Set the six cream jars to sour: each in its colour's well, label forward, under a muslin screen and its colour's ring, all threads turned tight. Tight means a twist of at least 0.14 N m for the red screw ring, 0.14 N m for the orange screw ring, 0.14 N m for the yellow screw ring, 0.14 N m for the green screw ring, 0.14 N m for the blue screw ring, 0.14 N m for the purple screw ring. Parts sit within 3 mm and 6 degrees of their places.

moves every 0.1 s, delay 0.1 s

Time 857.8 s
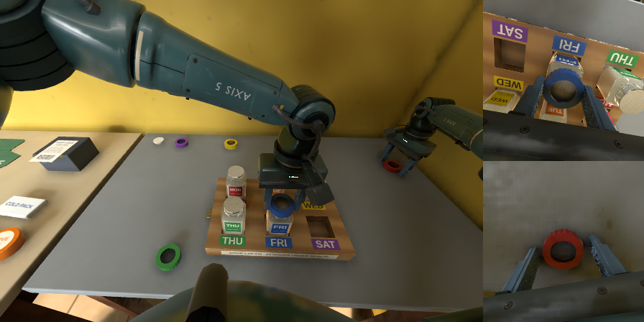C542 R636612371500600500477500597070e610547301 L523585309500600499401500513052e455504294 E492541

L500502500500555500500
L500502500499555500500
L500501500499555500500
L500501500500554500500
L500502500500554500500
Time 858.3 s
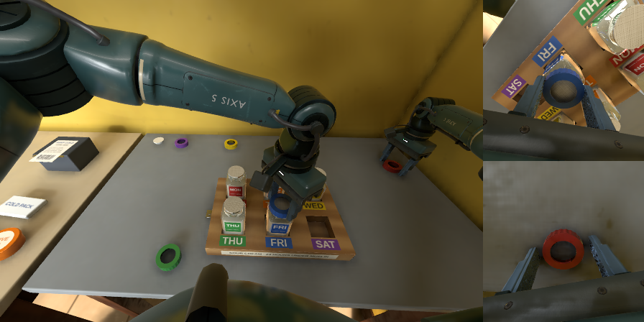C542 R636612371500600500477500597070e610547301 L523585309500600499457501590052e452512299 E492541

L500501500500555500500e498510504
L500502500500555500500
L501502500500554500500
L501501500500554501500
L501502500500555501500
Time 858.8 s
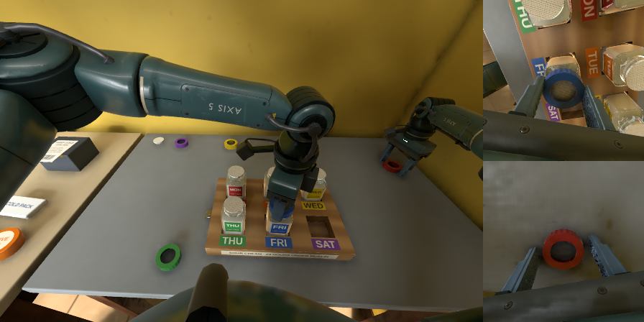C542 R636612371500600500477500597070e610547301 L523585309500600500552500586052e450518301 E492541

L500502500500554500500
L500502500500555500500
L500502500500555500500
L500502500500554501500
L500502500500555501500
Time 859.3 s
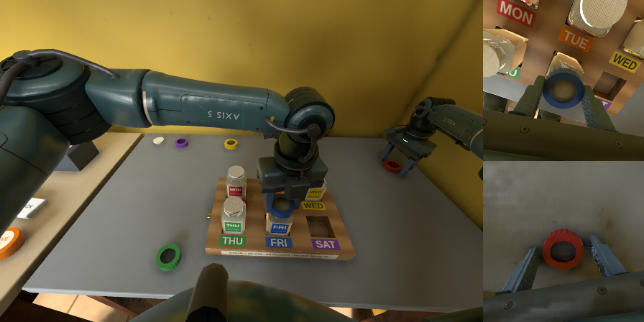C542 R636612371500600500477500597070e610547301 L523586309501600500600499504052e449523303 E492541

L500502500500555501500e500505501
L500502500501554500500
L500502500501543500500
L500501500501522501500
hold
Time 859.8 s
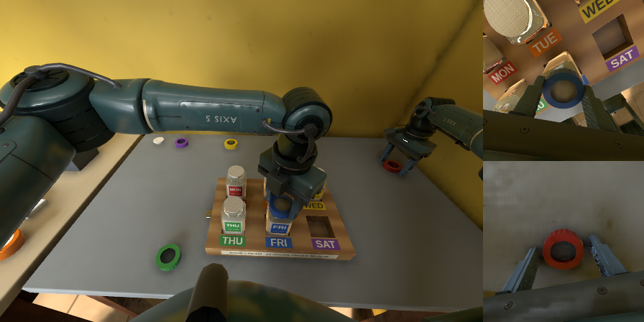C542 R636612371500600500477500597070e610547301 L523586309502600500563499422052e448527304 E492541

hold
hold
L500501500500499500513
hold
L500501500
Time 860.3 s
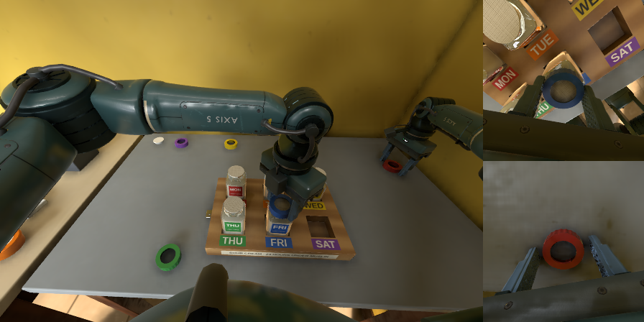C542 R636612371500600500477500597070e610547301 L524586308501600500558499419057e448527304 E492541

hold
L500500500500489500500
L500500500500468500500
L500500500500452500500
L500500500500447500500
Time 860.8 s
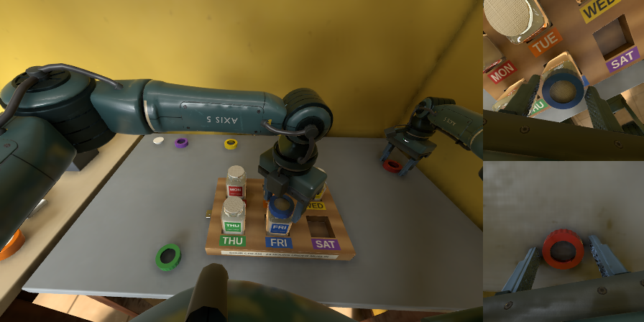C542 R636612371500600500477500597070e610547301 L523586308501600500574499433065e448526303 E492541

L500500500500446500500
L500500500500446500500e502488497
L500500500500446500500
L500499500500446499500
L500500500500447499500
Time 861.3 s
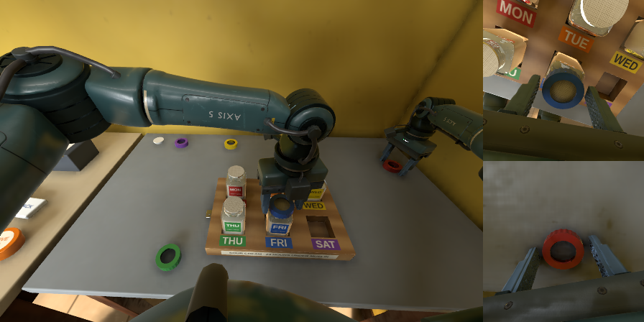C542 R636612371500600500477500597070e610547301 L523586308500600500597500523065e449522302 E492541

L500500501500446500500
L500500500500446500500
L500500500500446500500
L500500500500446499500
L500500500500446500500e503487495
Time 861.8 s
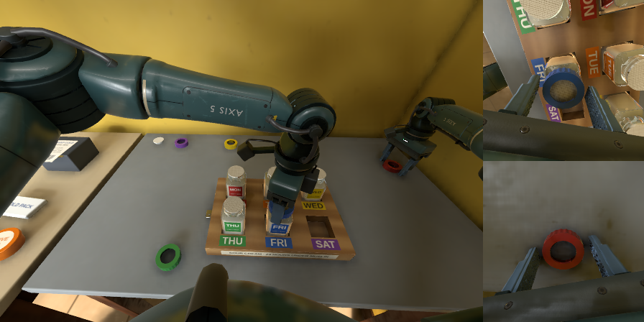C542 R636612371500600500477500597070e610547301 L523586308499600500535500594065e450517301 E492541

L500500500500446500500
L500500500500446500500
L500500500500447499500
L500500500500446499500
L500500499500447500500e505484492
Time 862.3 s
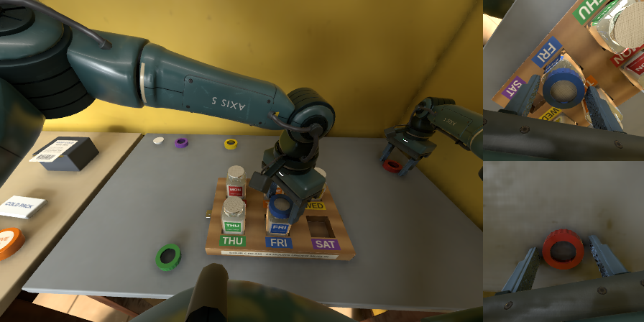C542 R635612371500600500477500597070e610547301 L523586309500600499442501581065e452511298 E492541

L500500500500447500500
L500499500500447500500
L500499500500446500500
L500500500500446500500
L500500500500446500500
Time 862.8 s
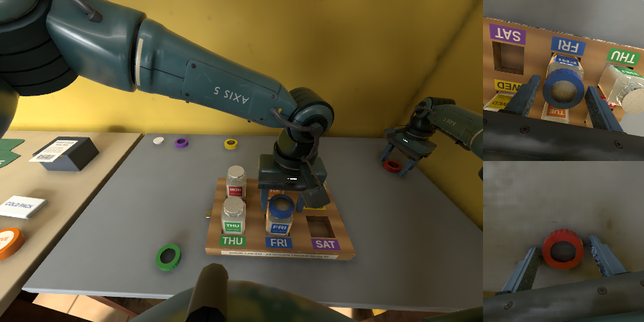C542 R636612371500600500477500597070e610547301 L523586308501600499400501498065e455503294 E492541

L500500500500458499460
L500500500500479500460
L500500500500494500460
L500500500500500500460
L500500500500500500490
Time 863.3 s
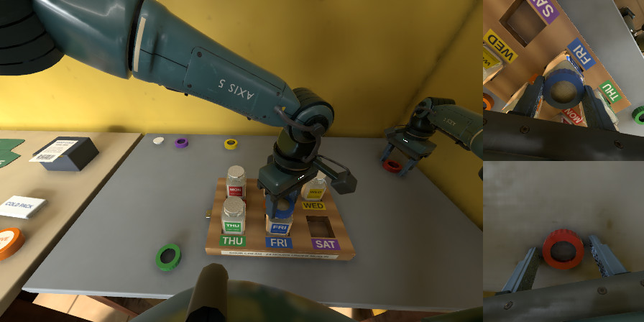C542 R636612371500600500477500597070e610547301 L523586308501600499418500443052e457499291 E492541

L500500500500500500490
L500500500500512500490
L500500500500533500500
L500501500500548500500
L501501500500553500500
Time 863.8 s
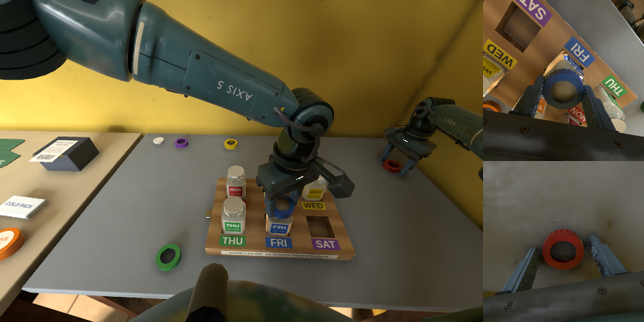C542 R636612371500600500477500597070e610547301 L523586308501600499408501461052e456501292 E492541

L501501500500554500500
L501501501500554500500e495513508
L500501501500554500500
L500501500500554500500
L500501500500554500500
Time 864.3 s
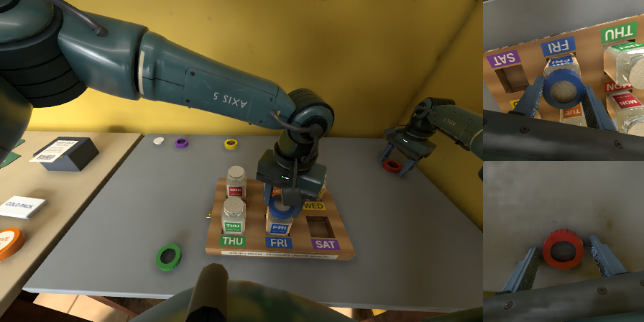C542 R636612371500600500477500597070e610547301 L523586308500600499416501554052e453509297 E492541

L500501500500554500500
L501501501500554500500
L501501501500554500500
L501501500500554500500
L501501500501554499500
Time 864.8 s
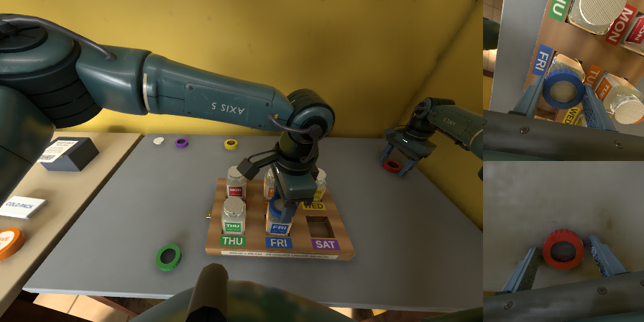C542 R636612371500600500477500597070e610547301 L523586308499600499499501600052e451516301 E492541

L500501500501554499500
L501501500500554500500e498507502
L501501501500554500500
L501501500500554500500
L501501500500554499500
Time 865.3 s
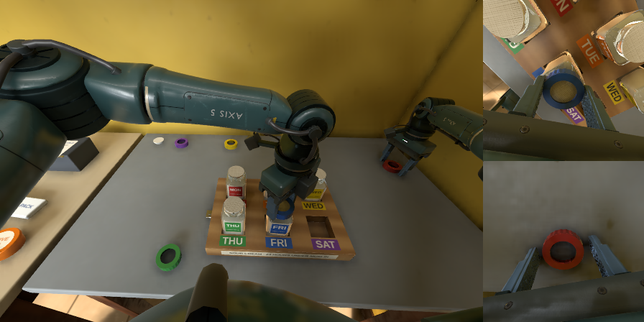C542 R635612371500600500477500597070e610547301 L523586309499600500583501556052e450521302 E492541

L501501500501554499500
L501501500500554499500
L501500500500554500500
L501500500500543500500
L501500500500523500490
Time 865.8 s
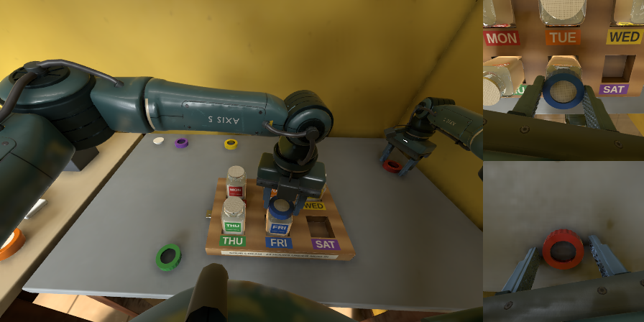C542 R636612371500600500477500597070e610547301 L523587309501600500593500464053e448526303 E492541

L500501499500508500490
L500501499500502500490
hold
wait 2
R500500500500500500460 L500501499500500500519
R500500500500500500460
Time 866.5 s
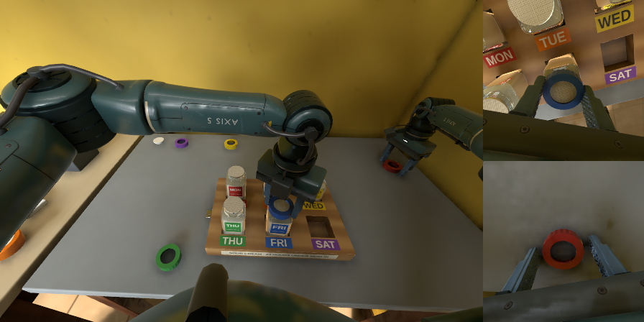C542 R636612371500600500477500597070e610547301 L523587309501600501584499446051e448527304 E492541

R500500500500500500460
R500500500500500500460
R500500500500500500460
R500500500500500500490
R497492500500499500490 L499492500500497500500
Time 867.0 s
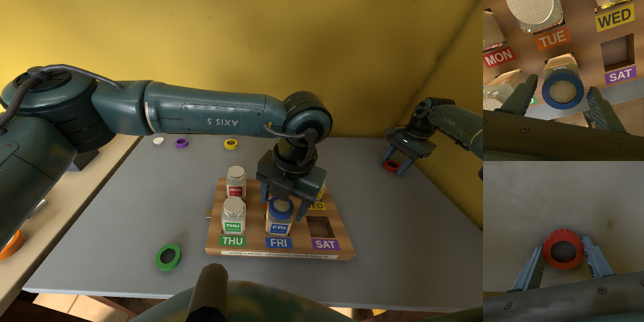C542 R636612371500600500477500597052e610547301 L523587308501600501584499446070e448527304 E492541

R493479501500498500490 L497478500500491501500
R481471501500498500500 L487470497500484501500
R464473501500497500500 L471472492500478500500e471478494
R450478501500496500500e509486490 L456482489499475500500
R443482500500496500500e504487496 L447493487499474500500
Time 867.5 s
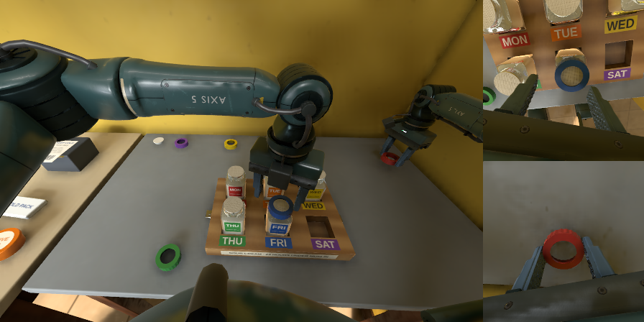C542 R627602371500600500473500596052e614542297 L517577307500600501594500465070e442520302 E492541

R440485499500496501500 L444502486500474500500
R439488497500495501500 L443508486500474500500
R440487495500495500500 L444510486500474500500
R440487494499496500500 L444513486499475500500e446503476
R440487493500496500500 L446516486499475500500
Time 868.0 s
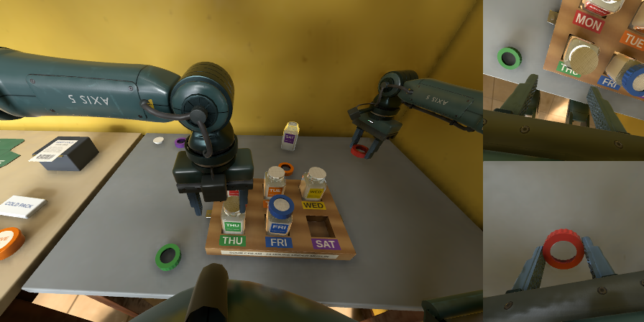C542 R596594369500600500466500594052e615537297 L489577300500600501599499512070e414518295 E492541

R440488491500496501500 L448521487500474500500
R441488488500496501500 L453527488500474501500
R441488487500496500500 L462533491499475500500
R442488486500496500500 L475534494499477500500
R442488484499496500500e479490515 L486532496500479500500e491513494
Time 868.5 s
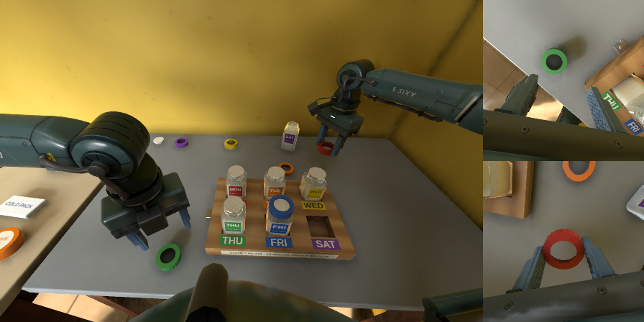C542 R564588364500600501459500591052e608534303 L464589293501600500583499556070e390525280 E492541

R442488482499495500500e477489515 L494523498500485501500
R443488481500495500500e475490515
R443488479500496501500e473492515 L500502500
R444487477500496501500e472491514 L500499500501500500500
R445488476500496501500e468490514 L500500500
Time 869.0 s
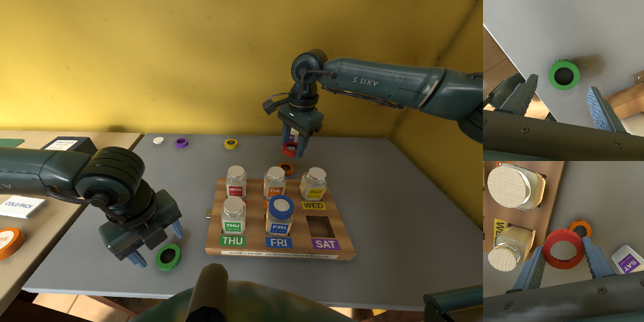C542 R534581353500600500452500588052e595529311 L460599292500600500569500572070e388529278 E492541

R445488475500496500500 L500500500500500500500
R447491474500496500500
R452493474500496500500
R459498477500496501500
R469504482500496501500
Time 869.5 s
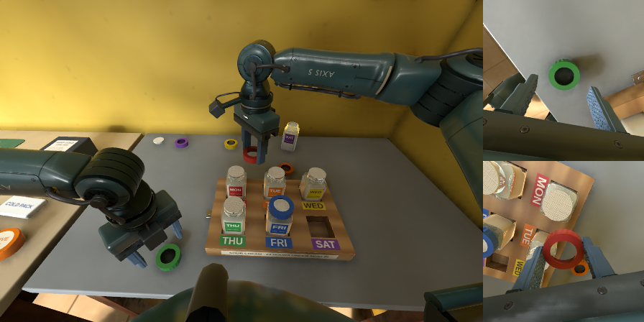C542 R506576340501600500446500584052e577525317 L460599292500600500569500572070e388529278 E492541

R480506488
R491504495
hold
hold
hold
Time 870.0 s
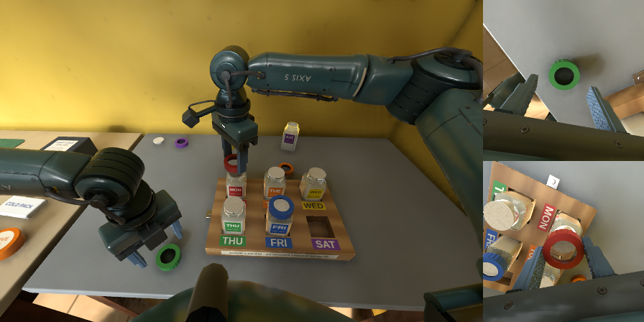C542 R497578334500600500443500582052e570525318 L460599292500600500569500572070e387529278 E492541

R502508501 L501517501
R503515502 L502533501
R502515502 L501534500
R500508501501496500500 L500524500
R500504500501480500500 L500512500
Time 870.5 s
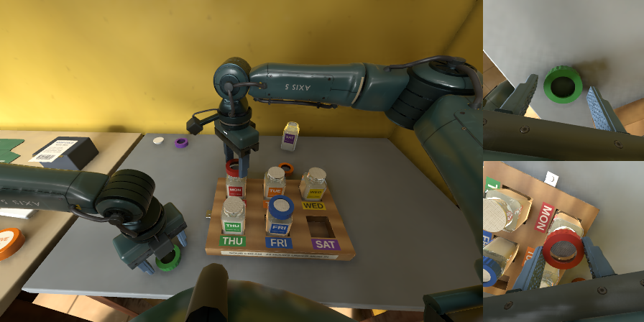C542 R498582335500600500442500582052e571527319 L460610292500600500569500572070e389535281 E492541

R500503500500463500500
R501502500500454500500
R500500500500451500500e501502500
R500500500500451500500
R500501500500452500500
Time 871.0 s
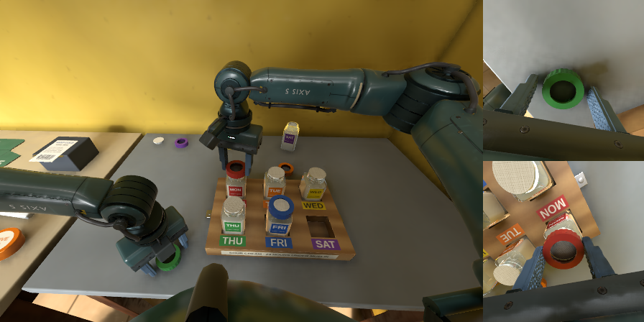C542 R498583335499600501403499524052e572529319 L460612292500600500569500572070e389536281 E492541

R500501500499452500500
R500501500499451500500
R500501500500451500500
R500502500500452500500
R500502500500452500500e501501500
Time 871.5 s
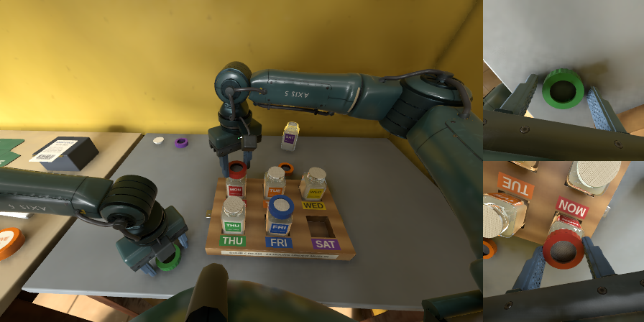C542 R498584335499600500420500440052e571532319 L460612292500600500569500572070e389536281 E492541

R500502500500454500500
R500501500500470500500
R500501499500489500490
R500500500500499500490
R501500500500500500490
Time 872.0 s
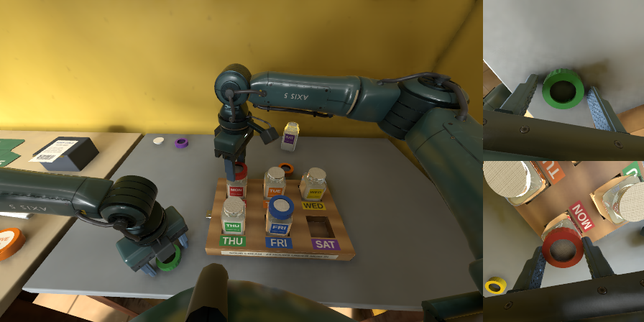C542 R498585335499600500460500408051e571533320 L460612292500600500569500572070e389537281 E492541

R501499500
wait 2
R501501500
R501502500500504499500
R501502500500523499500
R501502500500544499500
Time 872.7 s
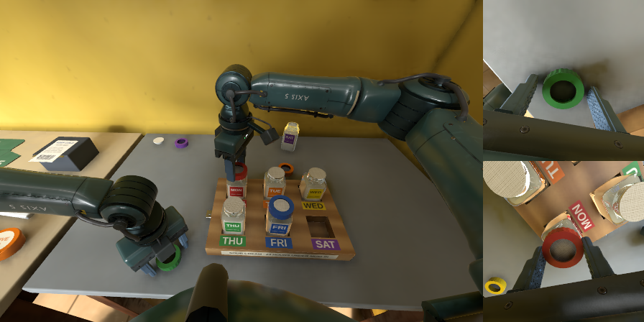C542 R498585335499600500459499409051e572533320 L460612292500600500569500572070e389537281 E492541

R501502500500555499500
R501502500500557499500
R501502500500558499500e501494499
R501502500500558499500
R501502499500557499500
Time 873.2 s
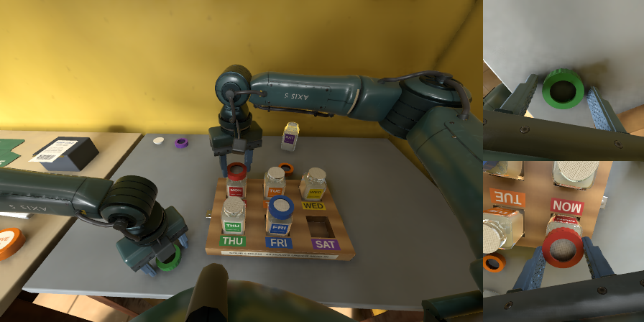C542 R498585335499600500403499477051e572532319 L460612292500600500569500572070e389537281 E492541

R500502499500557499500
R500502499500557499500
R500502500500557499500
R500502500500557499500
R500502500500557499500e499493499
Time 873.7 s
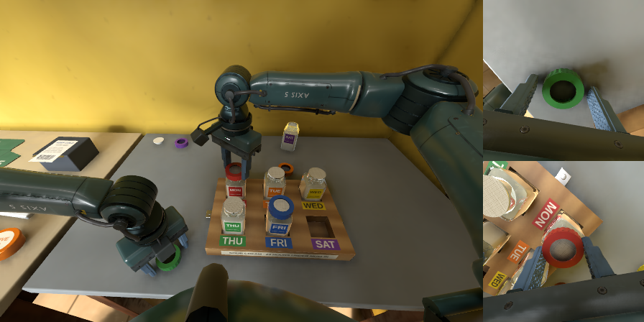C542 R498585335499600500430499572051e572530319 L460612292500600500569500572070e389537281 E492541

R500502499501557499500
R500502499501558499500
R500502500500558500500
R500502500500557500500
R500502500500557500500
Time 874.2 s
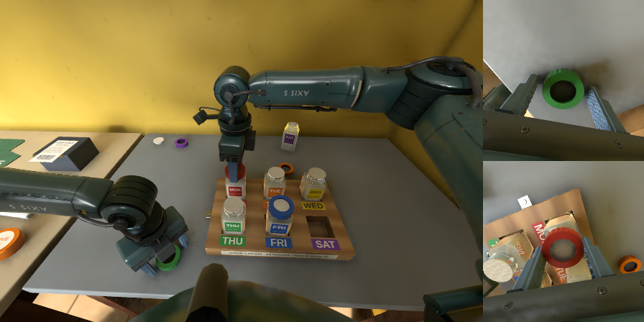C542 R498585335500600501526499597051e571527319 L460612292500600500569500572070e389537281 E492541

R500502500500557499500e497493499
R500502500500557499500
R500502500500557500500
R501502501500557500500
R501502501500557500500e498491498
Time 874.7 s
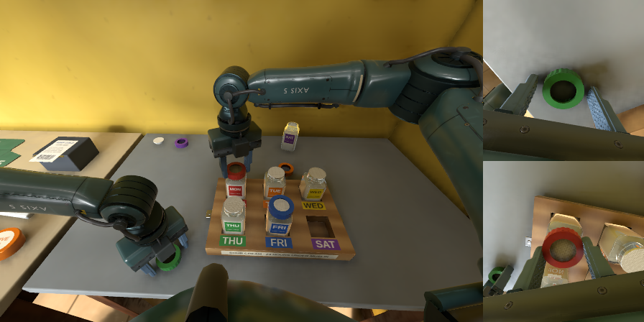C542 R498586335500600501596500528051e571524318 L460612292500600500569500572070e389537281 E492541

R500502500500558499500
R501502500500557499500
R501502500500557500500
R501502500500557500500
R501502500500557500500
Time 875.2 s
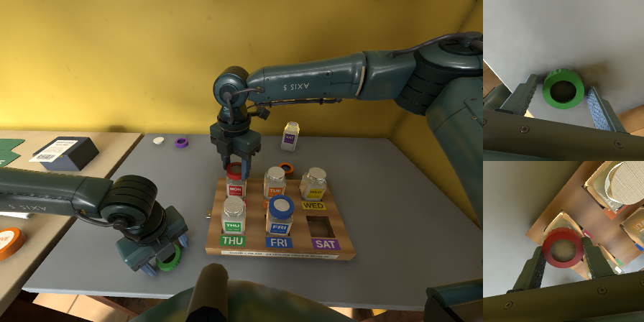C542 R498586335500600500573500432051e570520317 L460612292500600500569500572070e389536281 E492541

R501502500499553500500
R501501500499534500500
hold
hold
R501501500500500499500
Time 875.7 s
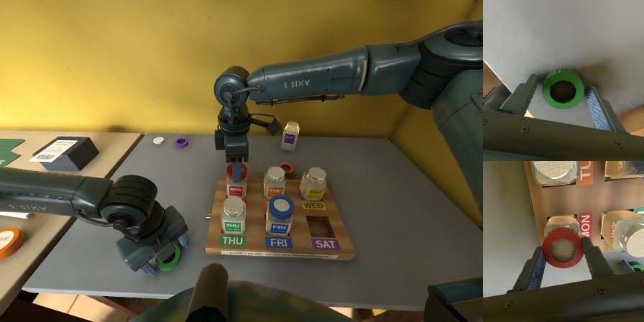C542 R498586335499600500510500401051e570517316 L460612292500600500569500572070e389536281 E492541

hold
hold
R501501500500500500514
hold
hold
hold
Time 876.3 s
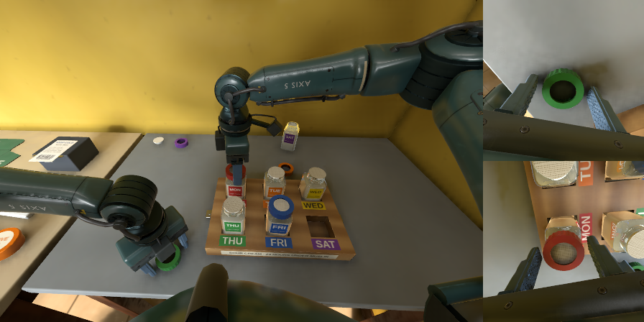C542 R498586335499600500510500401065e570517316 L460612292500600500569500572070e389536281 E492541

R499500500500496500500
R500500500500478500500
R500500500500459500500e500503501
R500500500500449500500
R500500500500446500500
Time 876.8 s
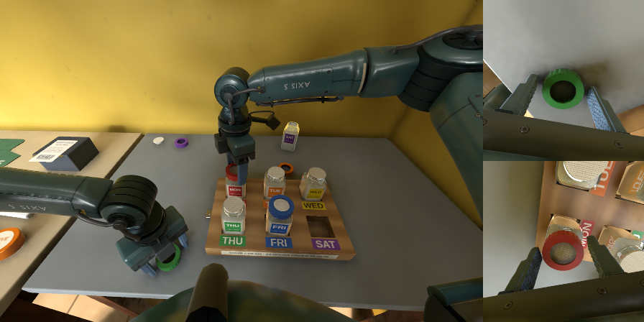C542 R498586335500600500548500412065e570518317 L460612292500600500569500572070e389536281 E492541

R500500501500446500500
R500500501500446500500
R500500500500446500500
R501501500500446500500
R500500500500447500500
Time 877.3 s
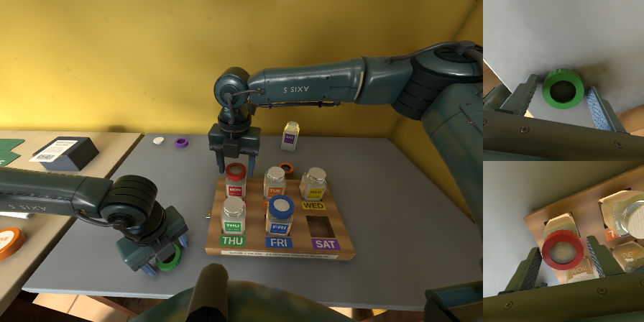C542 R498586335500600500600500491065e570523318 L460612292500600500569500572070e389536281 E492541

R500500500500446500500
R500500500500446500500e500503501
R500500500500446500500
R500500500500446500500
R500501500500446500500
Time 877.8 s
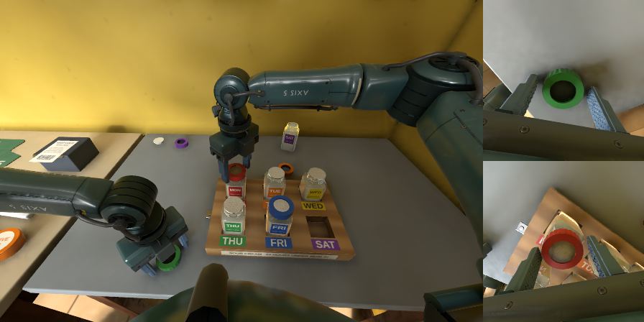C542 R498586335500600500563500577065e571526318 L460612292500600500569500572070e389537281 E492541

R500500500500446500500
R500500500500447500500
R500500500500447500500
R500500500500446500500
R500500499500446500500e501502500
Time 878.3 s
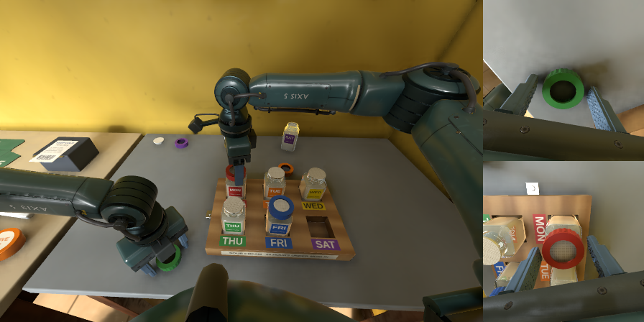C542 R498586335500600501472499596065e571529319 L460612292500600500569500572070e389537281 E492541

R500501499500446500500
R500500500500446500500
R500500500499446500500
R500500500499446500500
R500500500500449500460
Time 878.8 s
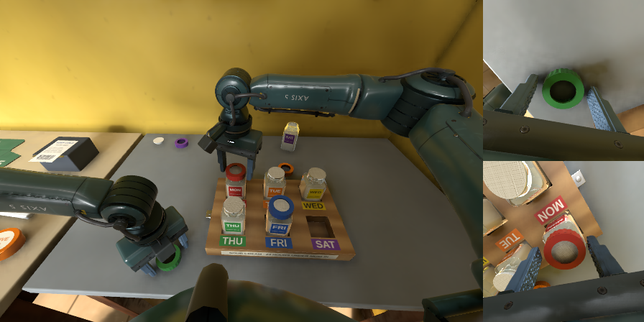C542 R498586335499600500404499530065e572531319 L460612292500600500569500572070e389537281 E492541

R500500500500468500460
R500500500500488500460
R500500500500498500460
R500500500500500500490
R500500500500500500490
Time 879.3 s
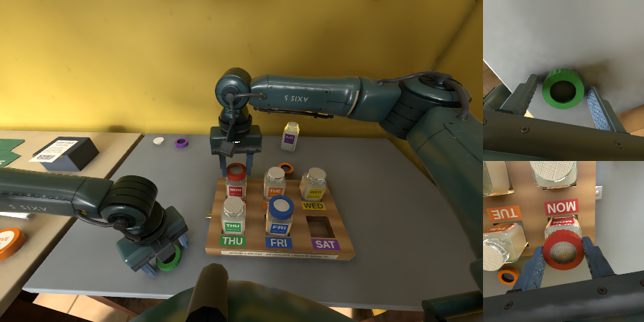C542 R498586335499600500400499491051e572533319 L460612292500600500569500572070e389537281 E492541

R500500500500504500490
R500501500500523500500e501494499
R500501500500544500500
R500501500500554500500
R500501500501556500500
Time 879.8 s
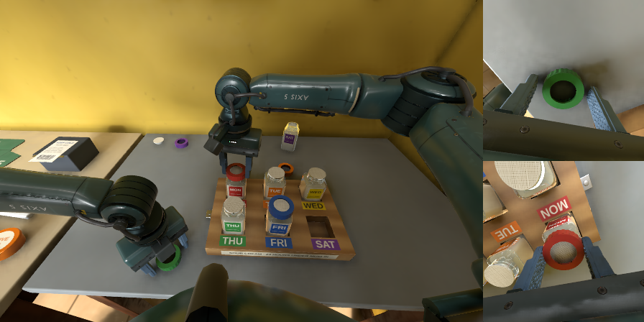C542 R498586335499600500406499533051e572531319 L460612292500600500569500572070e389537281 E492541

R500501500501556500500
R500501501501556500500
R501501501500556500500
R501501501500557499500
R501500501501557499500e498492499
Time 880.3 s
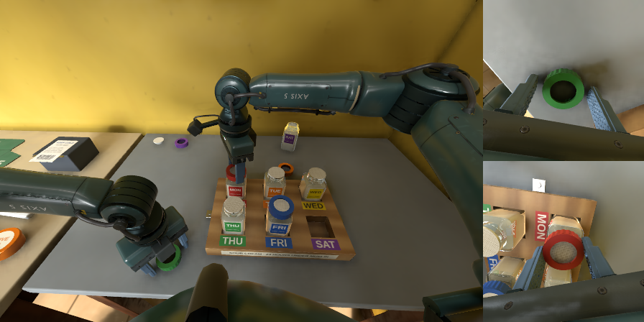C542 R498586335499600500478500597051e571530319 L460612292500600500569500572070e389537281 E492541

R501500500501557499500
R501500500501556499500
R501500501500556499500
R501500501500556499500
R501500500500556499500e497492499
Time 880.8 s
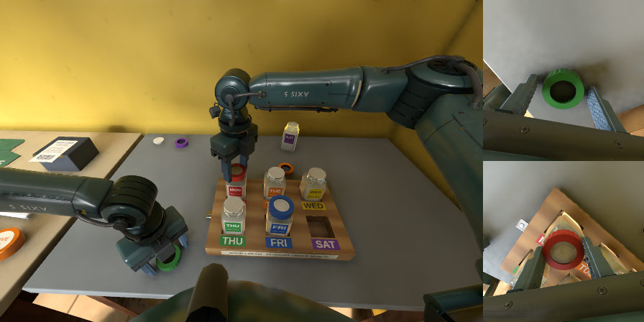C542 R498587335499600500572501570051e571527319 L460612292500600500569500572070e389537281 E492541

R501500500500557498500
R501500500500557498500
R501500500500557498500
R501500499500556499500
R501500499500556499500e497490498
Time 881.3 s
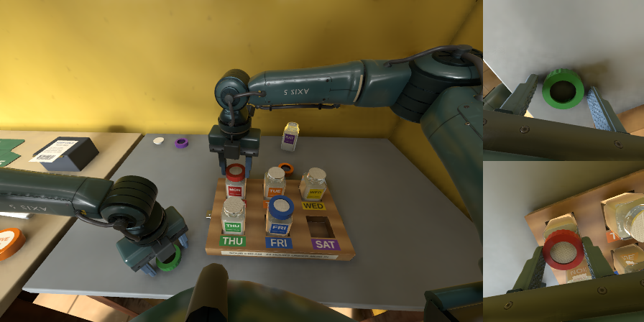C542 R498587335499600500597501475051e571524318 L460612292500600500569500572070e389537281 E492541

R501500499499553499500
R501500500499535499490
R502500501499516500490
R502500501500505500490
R501500500
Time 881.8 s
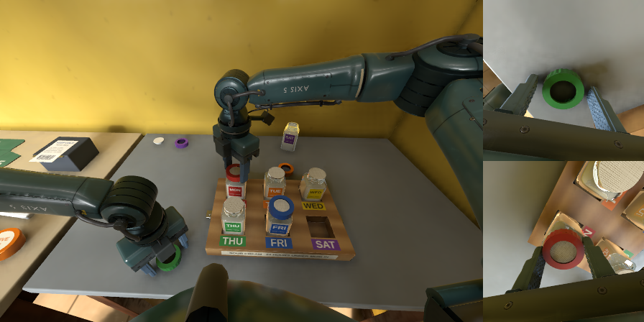C542 R498587335499600500566500425052e570521317 L460612292500600500569500572070e389537281 E492541

R501500500500501499500
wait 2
R501500500500500500518 L500500500500500500460
L500500500500500500460
L500500500500500500460
L500500500500500500460
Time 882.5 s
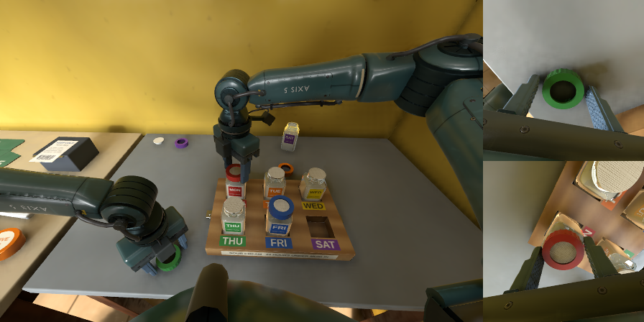C542 R498587335499600500566501424061e570521317 L460612292500600500569500572062e389537281 E492541

L500500500500500500460
L500500500500500500490
R501491501500495500500 L502492501500495500490
R503477502500486500500 L504478502500485500490
R514473509500476500500 L511466505500475500500
